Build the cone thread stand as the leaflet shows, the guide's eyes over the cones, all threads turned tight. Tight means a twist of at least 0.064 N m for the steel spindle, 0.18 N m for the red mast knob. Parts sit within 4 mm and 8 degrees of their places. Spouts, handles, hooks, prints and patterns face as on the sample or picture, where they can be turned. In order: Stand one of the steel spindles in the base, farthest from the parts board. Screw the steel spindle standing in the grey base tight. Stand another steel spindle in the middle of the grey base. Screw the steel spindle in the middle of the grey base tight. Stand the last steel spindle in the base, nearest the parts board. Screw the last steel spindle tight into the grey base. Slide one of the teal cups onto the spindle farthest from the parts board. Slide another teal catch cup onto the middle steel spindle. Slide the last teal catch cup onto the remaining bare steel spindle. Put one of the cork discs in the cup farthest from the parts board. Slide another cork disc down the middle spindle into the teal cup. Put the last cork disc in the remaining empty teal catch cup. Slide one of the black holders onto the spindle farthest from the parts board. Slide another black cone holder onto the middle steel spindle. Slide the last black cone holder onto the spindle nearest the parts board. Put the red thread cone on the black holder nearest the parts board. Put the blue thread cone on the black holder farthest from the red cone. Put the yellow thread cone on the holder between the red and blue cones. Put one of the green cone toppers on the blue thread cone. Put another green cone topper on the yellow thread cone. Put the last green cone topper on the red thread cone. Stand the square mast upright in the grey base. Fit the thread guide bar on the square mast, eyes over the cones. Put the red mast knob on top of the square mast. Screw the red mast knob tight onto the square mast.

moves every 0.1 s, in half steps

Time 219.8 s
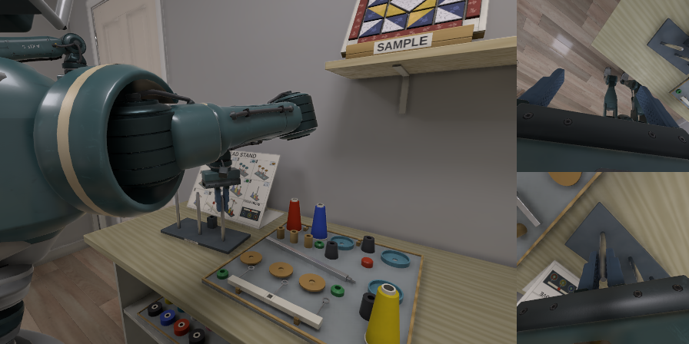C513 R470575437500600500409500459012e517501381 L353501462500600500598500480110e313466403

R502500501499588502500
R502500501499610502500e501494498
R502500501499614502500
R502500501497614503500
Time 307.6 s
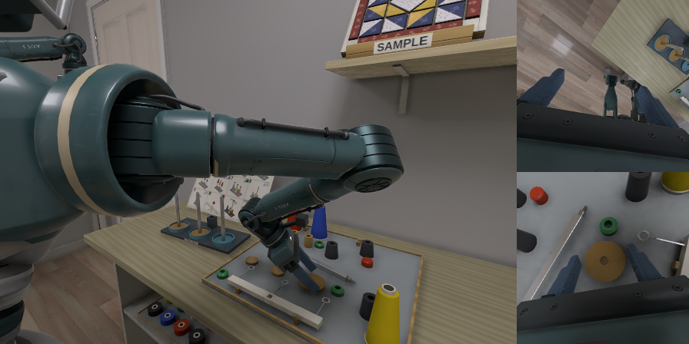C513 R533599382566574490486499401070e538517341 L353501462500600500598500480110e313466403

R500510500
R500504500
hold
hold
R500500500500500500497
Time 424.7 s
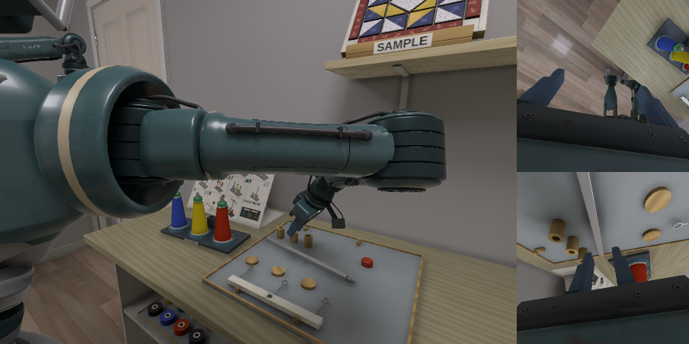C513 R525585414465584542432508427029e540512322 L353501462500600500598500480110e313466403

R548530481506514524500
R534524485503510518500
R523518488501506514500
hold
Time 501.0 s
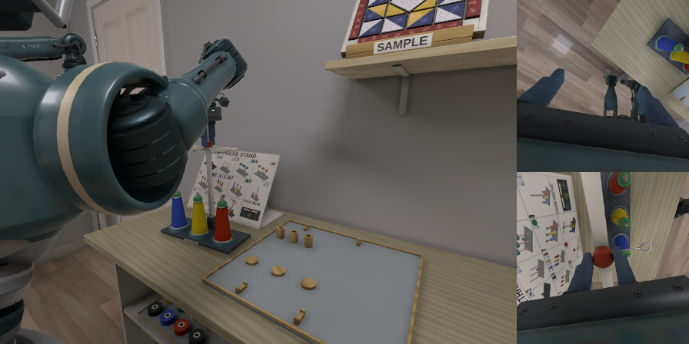C513 R457526465500600500449500414031e480473394 L353501462500600500598500480110e313466403

R498500499500606500500
R500500500500568500500
hold
hold
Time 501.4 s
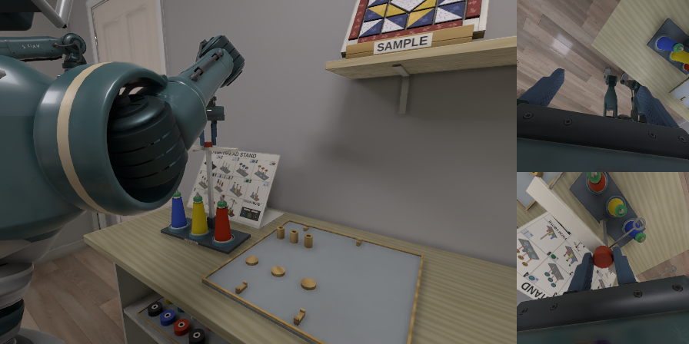C513 R457526465501600500414501449030e479472393 L353501462500600500598500480110e313466403

R500500500500502500500
hold
R500500500500502500510
hold
hold
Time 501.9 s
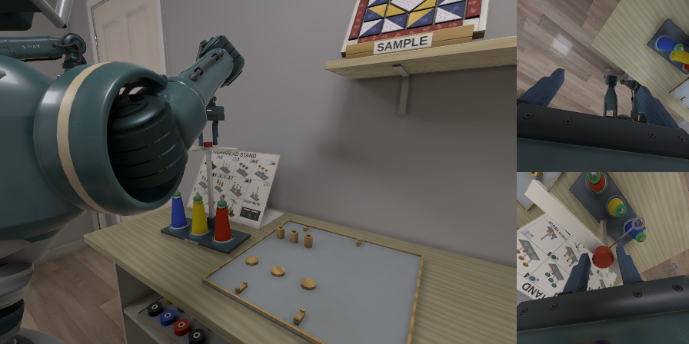C513 R457526465501600500414501449040e479472393 L353501462500600500598500480110e313466403

hold
R500500500500492500500
R500500500500454500500
R500500500500414500500
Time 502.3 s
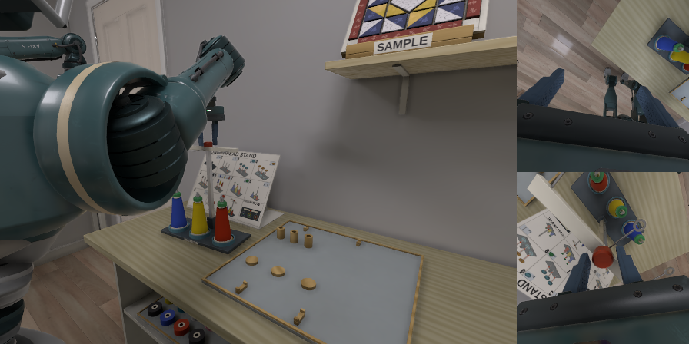C513 R457526465501600500422501438040e479473393 L353501462500600500598500480110e313466403

R500500500500394500500
R500500500500390500500
R500500500502390501500e504504501
R500500500502390501500
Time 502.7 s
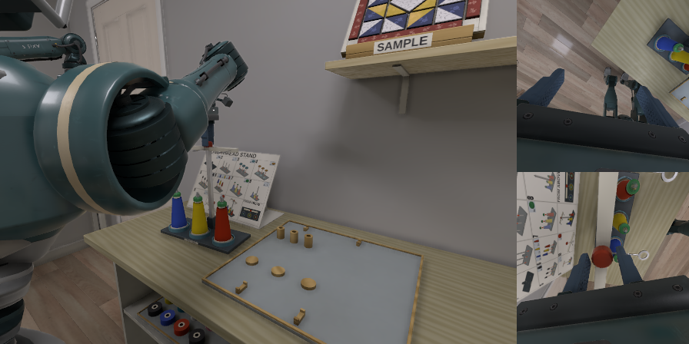C513 R457526465500600500490500400040e481474394 L353501462500600500598500480110e313466403

R500498500500388500500
R500500500500388500500
R502500501501390498500
R502500501503390500500
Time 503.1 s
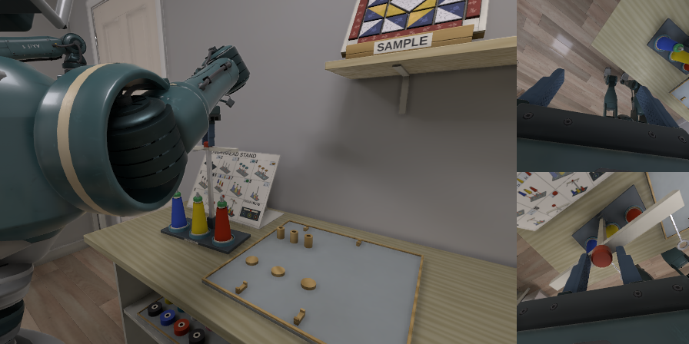C513 R457526465501600500567499425040e482476394 L353501462500600500598500480110e313466403

R500500500500388500500
R500500500500388500500
R500500500500390500500
R500500500500390500500
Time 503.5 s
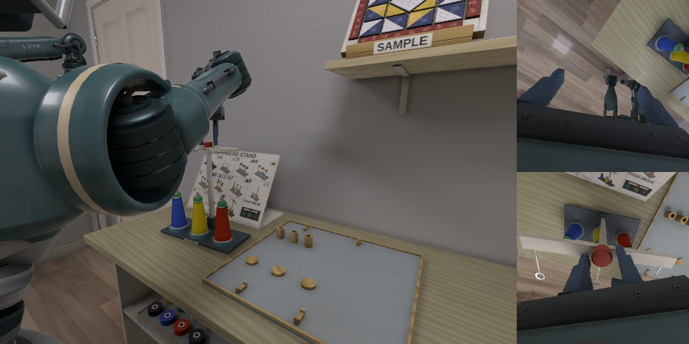C513 R457526465501600500600499498040e483479395 L353501462500600500598500480110e313466403

R500500500500390500500
R500500500502396501500e503500500
R500500500502434501500
hold
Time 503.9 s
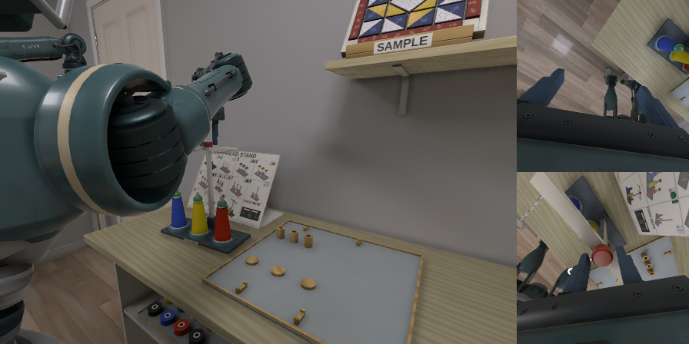C513 R457526465500600500578500562040e483479395 L353501462500600500598500480110e313466403

hold
R500500500500500500460
hold
hold
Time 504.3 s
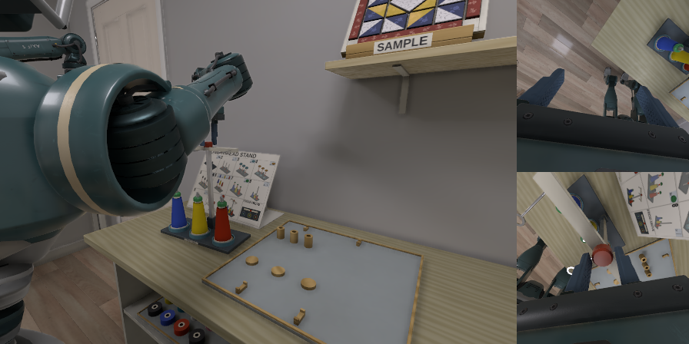C513 R457526465500600500577500564031e483479395 L353501462500600500598500480110e313466403

hold
R500500500500508500500
R500500500500546500500
R500500500500588500500
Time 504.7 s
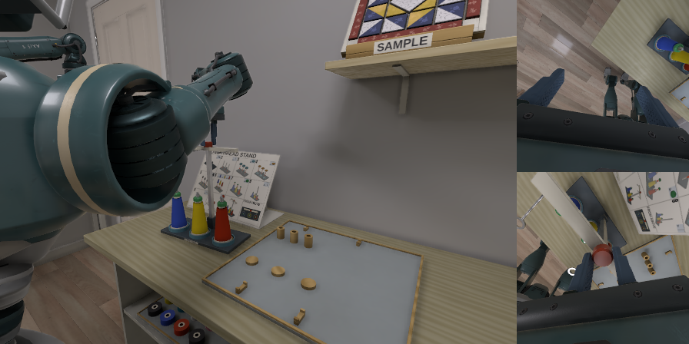C513 R457526465500600500585500553031e483479395 L353501462500600500598500480110e313466403

R500500500498610499500
R500500500497612500500
R502500501500614500500
R502500501500614500500
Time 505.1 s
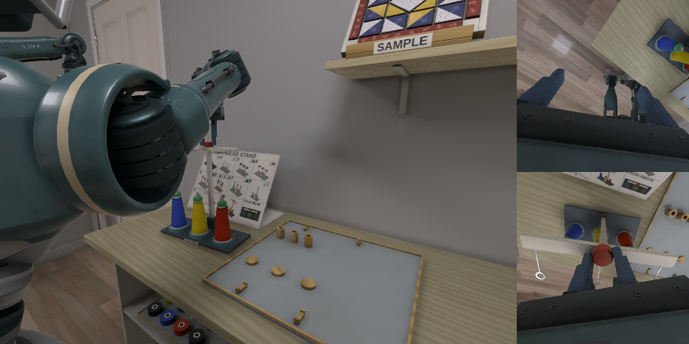C513 R457526465501600500597499475031e482478395 L353501462500600500598500480110e313466403

R500500500500614500500
R500500500500612500500
R500500500500612500500
R500500500499614502500e493486496
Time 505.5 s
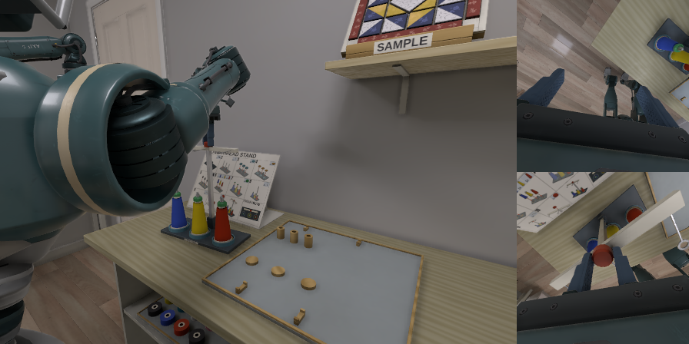C513 R457526465501600500548500412031e482476394 L353501462500600500598500480110e313466403

R500502500499614502500
R501502498500614500500
R501502498498614499500
R500500500497614500500
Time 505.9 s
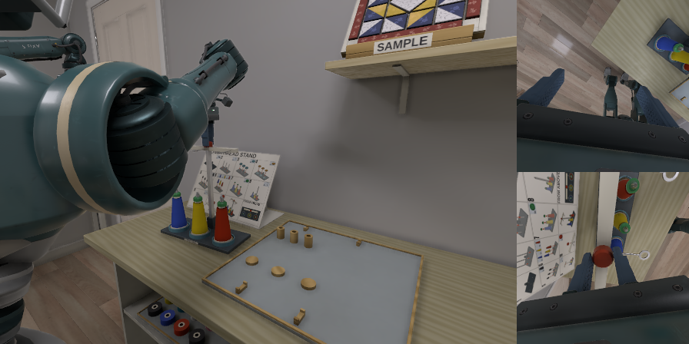C513 R457526465501600500468500405030e480474394 L353501462500600500598500480110e313466403

R500500500499612502500
R500500500500606500500
R500500500500568500500
R500500500500528500500
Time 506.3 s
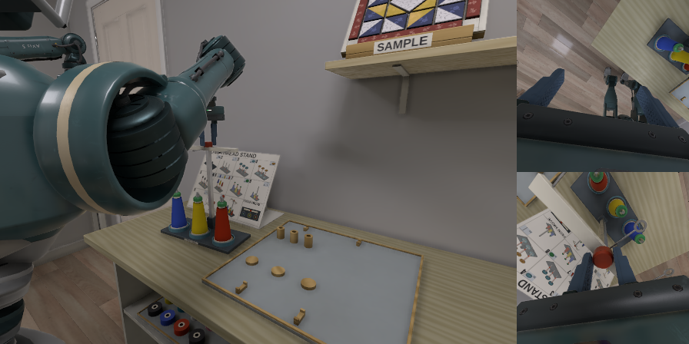C513 R457526465501600500415500447031e479472393 L353501462500600500598500480110e313466403

R500500500
hold
R500500500500500500511
hold
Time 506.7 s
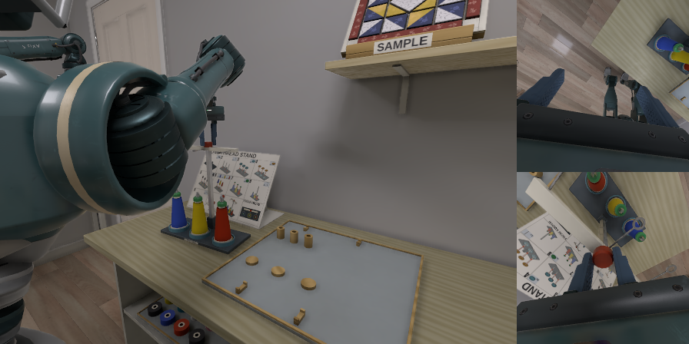C513 R457526465501600500414501449031e479472393 L353501462500600500598500480110e313466403

hold
hold
R500498500
R500486500
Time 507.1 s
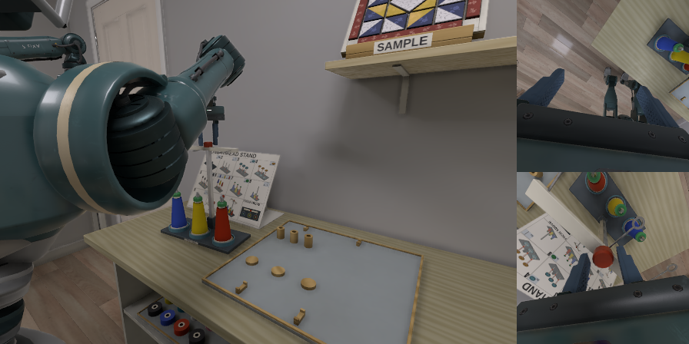C513 R457526465501600500414500449041e479472393 L353501462500600500598500480110e313466403

R500470497
R501452490500490500500
R501440480500478500500
R504444456500474500500
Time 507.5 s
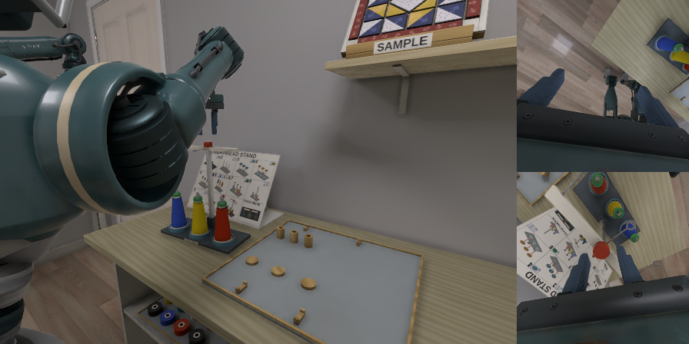C513 R457515462500600500419500441041e479469391 L353501463500600500598500480110e313466403

R505454430500474500500e547444446
R508470412500472500500e559444432
R508486406500472500500e563456433
R507496416498474499500
